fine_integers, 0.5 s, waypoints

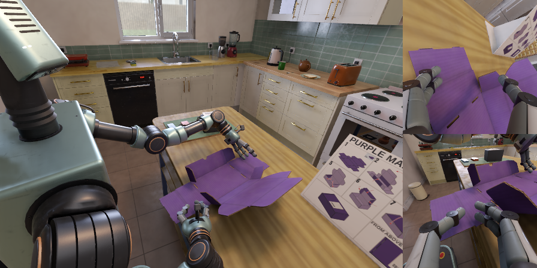R 363 -58 885, 40 85 -34, 91 -42 0, 16, tips 0 -17 145, 12 17 147, -12 16 147. L 737 20 912, 31 -75 -59, -36 -66 66, 105, tips 0 62 146, 12 -61 147, -12 -60 147. Base. Camera 114 -441 1473, 50 69 -52, 82 -58 3
36333,-5846,88542,-18281,-11653,-12801,1628,0,-1717,14537,1151,1662,14707,-1151,1580,14682,73722,2017,91206,22429,-2632,5609,10495,0,6183,14551,1152,-6051,14686,-1152,-5995,14696,0,0,0

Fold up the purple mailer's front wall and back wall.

36817,-5090,88558,-18223,-11704,-12787,1736,0,-1735,14566,1152,1677,14707,-1152,1577,14678,73682,2102,90742,22425,-2576,5515,11046,0,6188,14552,1151,-6086,14680,-1151,-7198,14399,13,51,5
